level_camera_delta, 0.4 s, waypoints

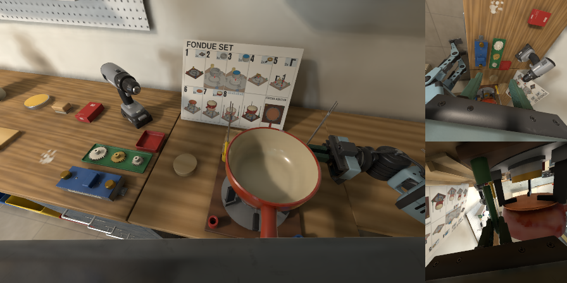R 249 373 272, -98 0 20, -20 0 -98, 12. L -506 162 252, 42 88 20, 23 -32 92, 58. Base. Camera 494, 0 77 63, 100 0 0

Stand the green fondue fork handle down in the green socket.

R500520499500500500488 L500500500 B500500500
